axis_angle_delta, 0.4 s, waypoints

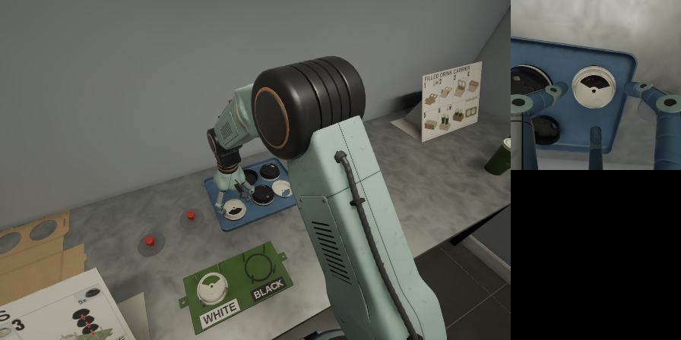R 504 49 71, -2 1 -100, 39 92 0, 83, tips 0 -50 146, 43 25 146, -43 25 146. Base. Camera 46 176 685, 64 -30 -71, -42 -91 0

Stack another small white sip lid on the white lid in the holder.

position: 0.1 -0.1 -0.7; rotation: -0.41 -0.91 -0.10 0.5; gripper: 8.4; thumb: 0.0 0.0 0.0; middle: 0.0 0.0 0.0
base: 0.0 0.0 0.0
